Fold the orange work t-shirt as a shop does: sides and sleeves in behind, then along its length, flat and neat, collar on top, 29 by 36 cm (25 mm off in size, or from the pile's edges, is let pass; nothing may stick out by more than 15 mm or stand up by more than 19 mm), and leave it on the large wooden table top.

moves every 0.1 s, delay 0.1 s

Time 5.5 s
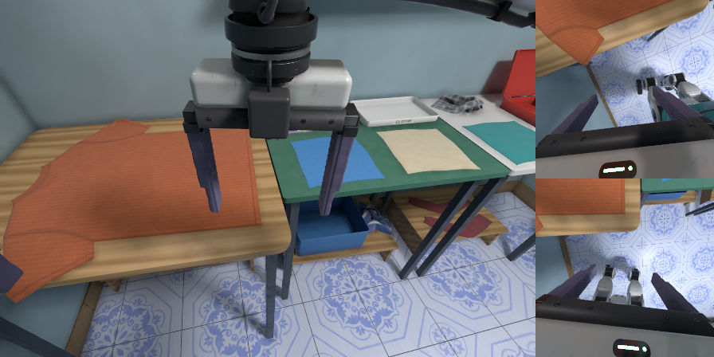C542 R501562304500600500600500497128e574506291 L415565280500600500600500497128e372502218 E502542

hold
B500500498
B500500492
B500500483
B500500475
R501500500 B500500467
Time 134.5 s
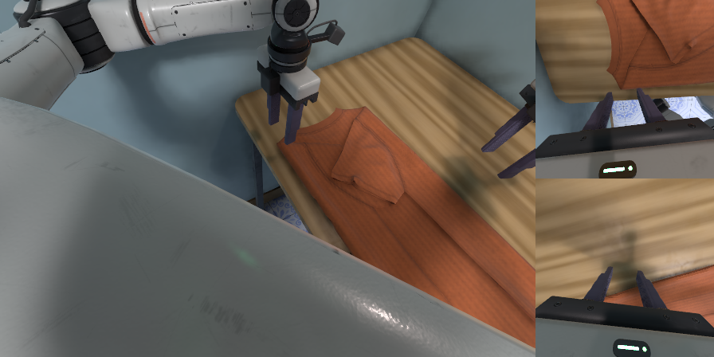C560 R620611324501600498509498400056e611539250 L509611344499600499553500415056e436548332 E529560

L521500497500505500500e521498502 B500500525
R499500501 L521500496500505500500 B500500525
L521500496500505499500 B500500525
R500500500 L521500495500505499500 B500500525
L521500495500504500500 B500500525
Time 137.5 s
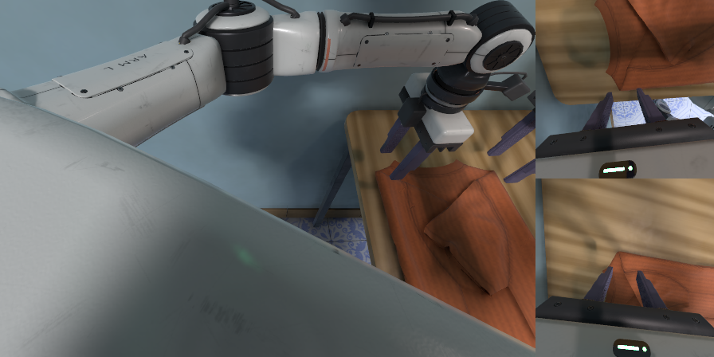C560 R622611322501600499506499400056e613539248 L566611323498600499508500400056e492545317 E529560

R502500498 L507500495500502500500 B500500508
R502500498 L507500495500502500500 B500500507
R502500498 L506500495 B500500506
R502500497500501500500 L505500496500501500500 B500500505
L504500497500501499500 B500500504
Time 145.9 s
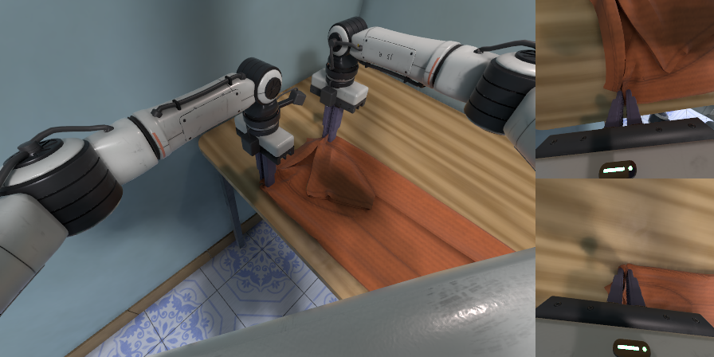C554 R543628377505600495568493427008e577548317 L500628338506600494568492427008e447555286 E486554

R503504499499500499500
L501504499
R502505499
L500503499
R502504499
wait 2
R500502500500500500500 L500501499
R499500502 L500499499500500501500
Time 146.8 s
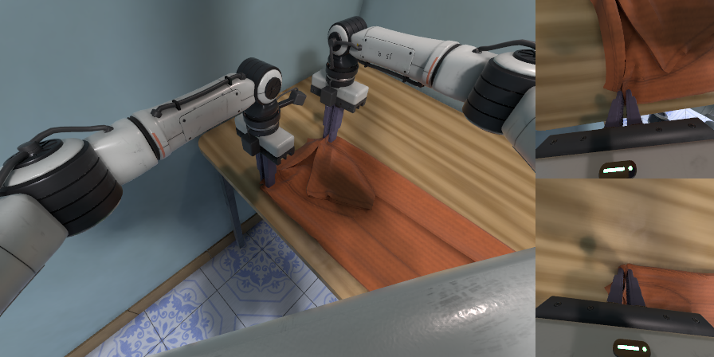C554 R543628377506600494568492427008e577548317 L500628338506600494568492427008e447555285 E486554

R499497503500500501500 L499496501
R498494503501500501500 L498493502501500501500
R498491503502500501500 L498490503502500502500
R497489504502500501500 L497489503
R497488504502500502500 L497489503502500501500
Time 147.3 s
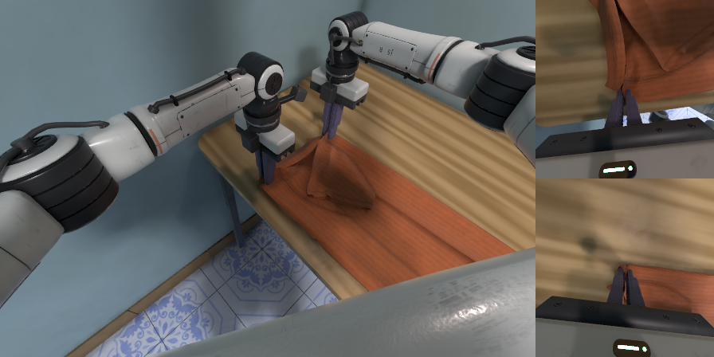C554 R542625378504600496568494427008e577546317 L499624339503600496568495427008e446553286 E486554

R496488504502500502500 L497488504502500502500
R496487504502500502500 L497487504502500503500
R497487503502500502500 L497487503502500502500
R497487503503500503500 L497487503503500502500
R497487503503500503500 L497487503503500503500
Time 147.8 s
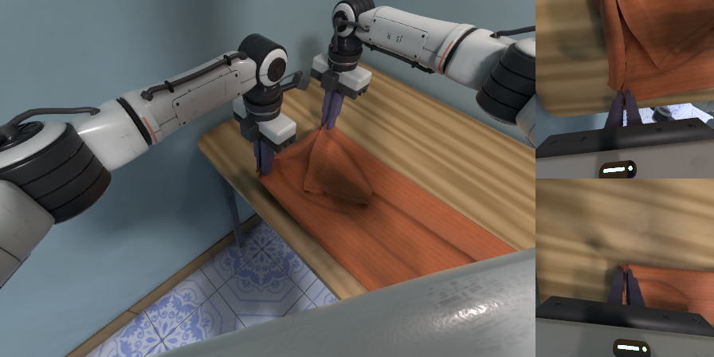C554 R540618380500600500568500427008e580543316 L498618340500600500568500427008e445549287 E486554

R498487503503500503500 L497487503502500503500
R497488503503500503500 L497488503502500503500
R497489503503500502500 L498489503503500503500
R498490502502500502500 L498490502503500503500
R499491501502500502500 L498491501502500502500
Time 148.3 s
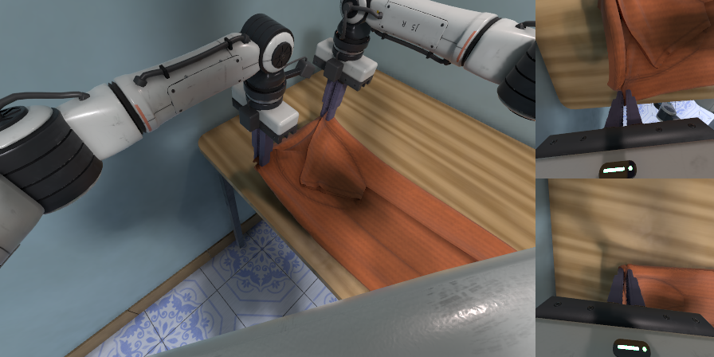C554 R538611381496600505568507427008e584541316 L496611342495600505568507427008e445546287 E486554

R499493501502500502500 L498492501502500502500
R499494501502500502500 L499494501502500502500
R499495501 L499496501
R500498501501500501500
hold
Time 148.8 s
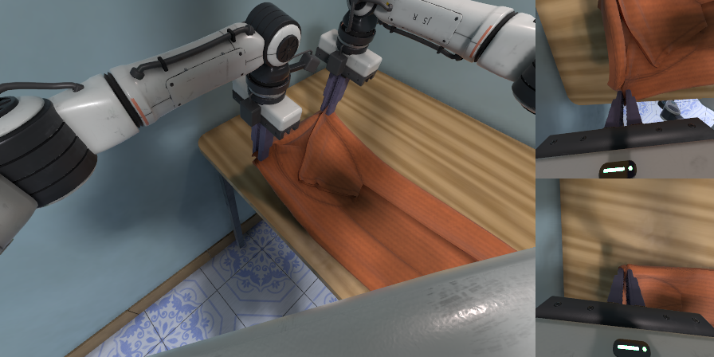C554 R538607382492599508568511427008e587540315 L496607343492599508568512427008e445544288 E486554

R500500500 L500500500
hold
L500500500501500500500
hold
hold
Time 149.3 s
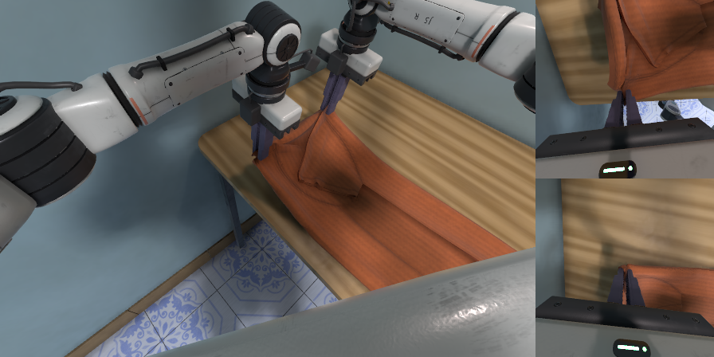C554 R538607382492599509568512428007e587540315 L496607343492599509568512427008e445544288 E486554

R499497501 L500497500501500501500
R499494501501500501500 L500494500502500501500
R499491501502500502500 L499492500502500502500
R499490501503500502500 L499490501502500502500
R498488502503500503500 L499488502503500502500
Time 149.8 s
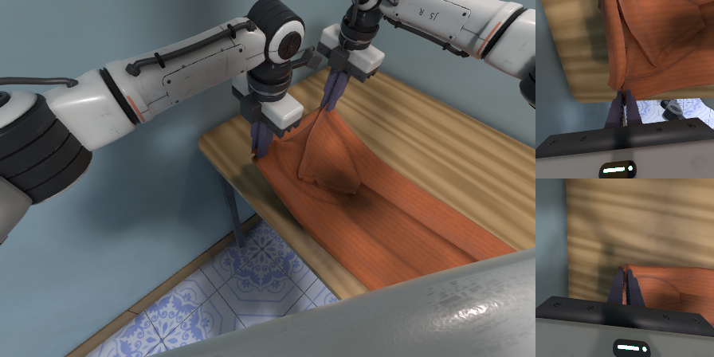C554 R537604382490599511568515428007e588539314 L495605343489599511567515428007e444543288 E486554

R498487502503500503500 L498487502504500503500e501489502
R499486502503500503500 L498486502504500504500
R498484502504500504500 L499484502504500504500
R498483502504500504500 L498483502504500504500
R498482503504500504500 L498481502504500504500
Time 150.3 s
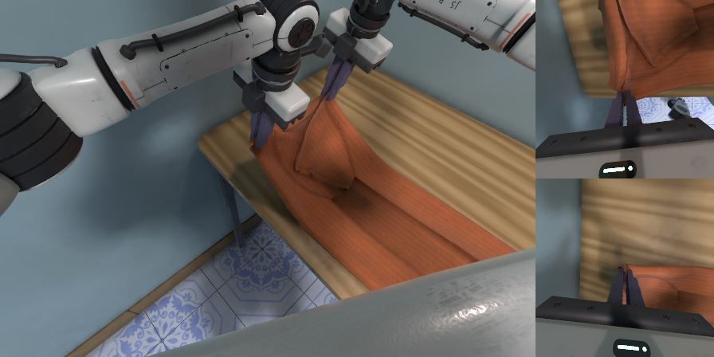C554 R536597383484597517566524429007e593537312 L495597344483597518566525429007e444538288 E486554

R498481503505500505500 L498481502505499505500
R499480502505500505500 L498481502505499505500
R499480501505500505500 L499480501505500505500
R498479502506500505500 L498479501506500505500
R498479501506500505500 L499480501506500505500
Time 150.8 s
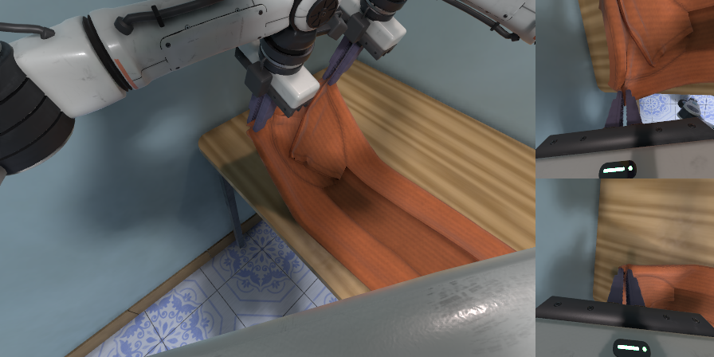C554 R535586384475593526564536432007e599535310 L494586345475593527564537432007e446532288 E486554

R498479501506500506500 L499480501505500506500e505484498
R499480502506500506500 L499480501505500506500e504480497
R500481502505500505500 L499480501506500505500e504478497
R499481501505500505500 L499481501506500505500e504482497
R499482501505500505500 L499482501505500505500e504488497
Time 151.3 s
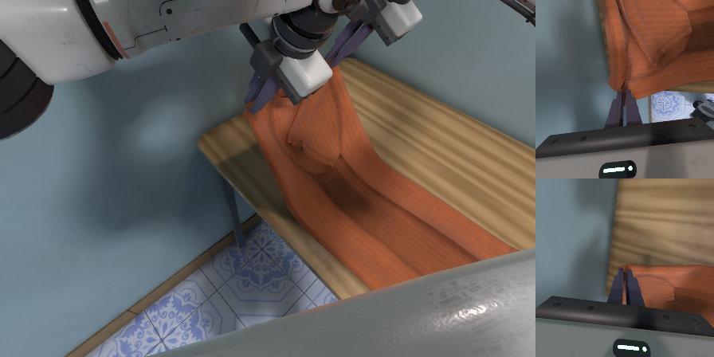C554 R535575385466587536559549436007e605534306 L493575345466586537559551437007e448522287 E486554

R499483501505500505500 L499483500504500505500e504495498
R499484501505500504500 L499484500504500505500
R499485500505500504500 L500485501505500504500
R500487500504500504500 L500487500505500504500
R500489500503500504500 L500489500504500504500
